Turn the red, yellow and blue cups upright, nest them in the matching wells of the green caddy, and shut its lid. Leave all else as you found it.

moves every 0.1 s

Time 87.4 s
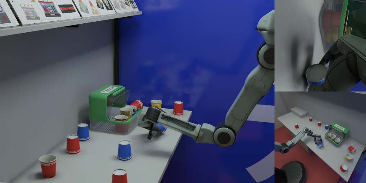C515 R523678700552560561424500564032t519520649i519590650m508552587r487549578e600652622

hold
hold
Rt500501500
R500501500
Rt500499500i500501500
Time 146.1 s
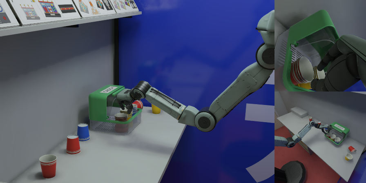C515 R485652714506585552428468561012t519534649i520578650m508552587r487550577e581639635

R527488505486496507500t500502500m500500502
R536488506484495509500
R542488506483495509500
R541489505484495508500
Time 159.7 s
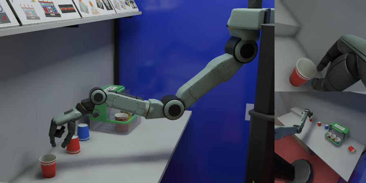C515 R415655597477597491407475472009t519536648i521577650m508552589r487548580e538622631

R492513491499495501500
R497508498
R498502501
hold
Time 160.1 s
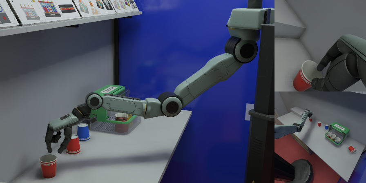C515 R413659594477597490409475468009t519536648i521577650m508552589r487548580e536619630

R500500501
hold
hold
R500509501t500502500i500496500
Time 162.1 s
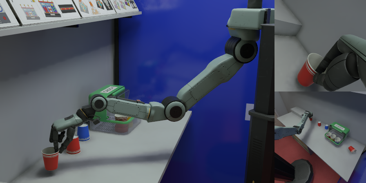C515 R415660598474596490408472473000t520547648i523561650m508552584r487549575e542627632

R524482528499508503500m500500496r500501497
R526485532499509503500m500500496r500501497
R529485535499509503500
R533485541499509503500m500501497r500501497
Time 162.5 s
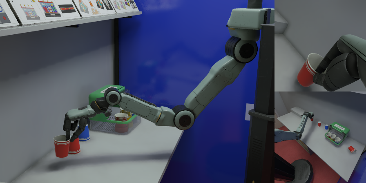C515 R428651612466594492407466486000t519547648i523561650m508553579r487550571e554639636

R536486546499510503500
R538488549500510503500
R539489551500510503500m500501499r499502498
R538490552500510503500
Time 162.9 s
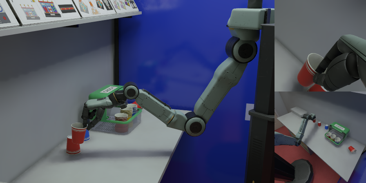C515 R444645633460592496408460501000t519547648i523561650m508554576r486551568e569649643

R538491553500510502500
R538492553500510502500
R538493553500510503500
R537494554500510503500
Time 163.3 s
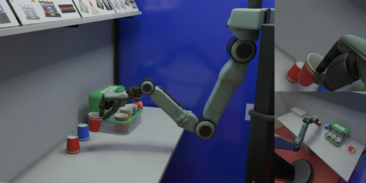C515 R459642653456590501411456513000t519547648i523561650m508554576r486552567e583655649

R536495554501510503500
R536497555501510503500
R536498555501510503500
R535499555501510504500
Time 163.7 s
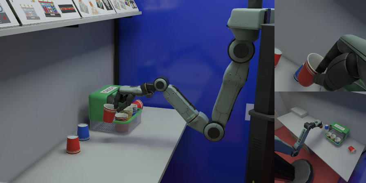C515 R477639680451587509417450527000t519547648i523561650m508554576r486552567e596658652

R533500555501510504500
R531502555501511504500
R525504552501511503500
R518507545501510503500
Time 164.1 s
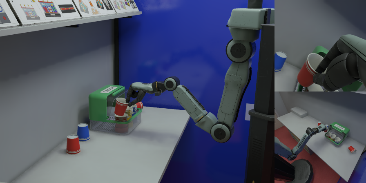C515 R490640703448583517426445539000t519547648i523561650m508554576r486552567e605660652

R508507535501507502500
R499507524501504501500
R495506514
R496503506501501500500
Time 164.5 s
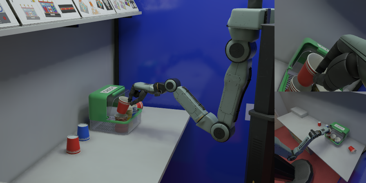C515 R491642715447582521430443543000t519547648i523561650m508554576r486552567e605660653

hold
hold
R501503500500501502500
R501509500500501503500
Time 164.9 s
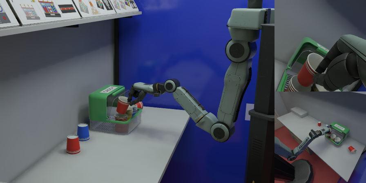C515 R491642715447582522430443543000t519547648i523561650m508554576r486552567e606660653

R500515500500500500500
R497519500499500496500
R492517503496500489500
R487512505493500482500
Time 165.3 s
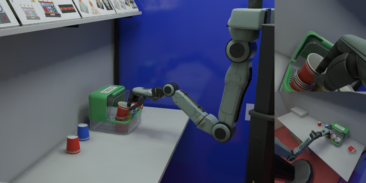C515 R490650715452585520427449545000t519547648i523561650m508554576r486552567e604660654

R486512505493500480500
R488514504494500483500
R494514502496500490500
R499512500
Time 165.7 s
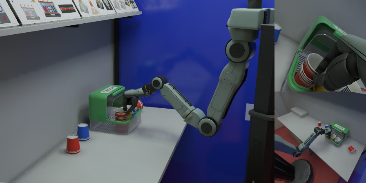C515 R486656717472595512418470549000t519547648i523561650m508554576r486552567e591656661

R501507500
hold
hold
hold
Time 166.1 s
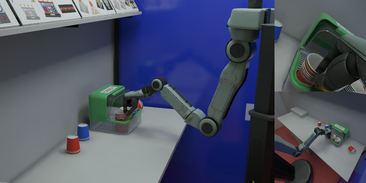C515 R486659717474596511417472549000t519547648i523561650m508554576r486552567e592656661

R500500500t501504499i501496499
R500501500t500499500i500499500
Ri500501500
R499500500
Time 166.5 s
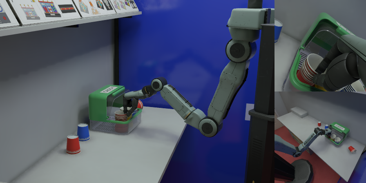C515 R486659717473596511417471549000t519545649i522561650m508554576r486552567e592656661

R499499500t500500499i500502500
R499498501t500500499i499504500
R499498501t501497500i499510500m500500501r500500501
R499496501t501492500i498518499m500499506r500498505
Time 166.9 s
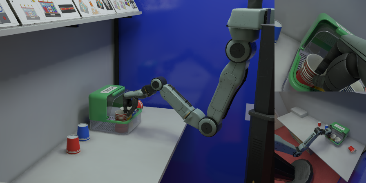C515 R486659717473596511417471549000t519543648i523560650m508554576r486552567e591656661

R500486500t501491500i498519499m500500507r501496508
R501477501500501500500t500494500i499510500m500499504r501497508
R503478507498503500500t499499500i499502501m500498505r500499506
R505483516495504501500i500498501m500498505r500500505
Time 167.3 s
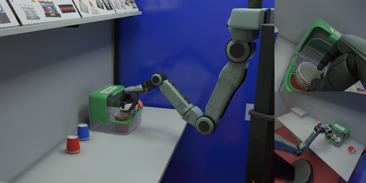C515 R486652718473596511418471550013t520534648i521578649m508553582r487549575e588655664

R509488531493506503500t500502500m500500506
R514493545492507503500m500500503
R519498556492507503500m500501502
R522501562493508503500m500500501
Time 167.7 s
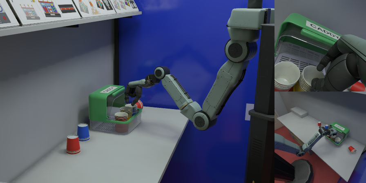C515 R492647736470595502425475561009t519536648i521577650m508552588r487549579e586652673

R523504563493508503500
R523506562493507503500m500500501
R523509562494507503500
R523511562494507503500
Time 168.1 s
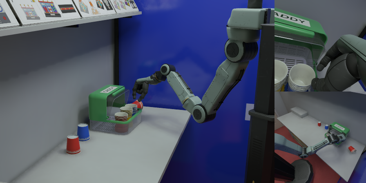C515 R502650763465594495433479571009t519536648i521577650m508552590r487549579e588647687

R522513562494507503500
R521514562494507502500
R519515558495507502500
R516516554495507502500
